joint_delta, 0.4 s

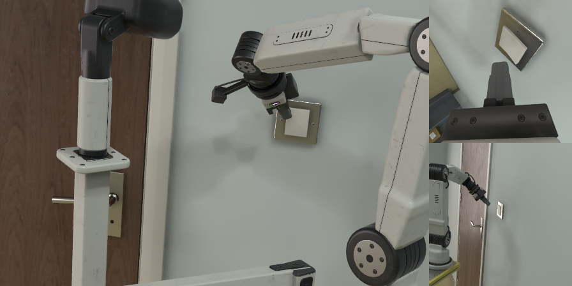R joints -12 -12 119 -51 72 153, 455 -72 1277, 27 -70 -66, 72 -30 62, 0. Camera -530 783 1603, 78 -55 -29, -56 -83 8

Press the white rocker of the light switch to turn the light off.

R500504504487501510500
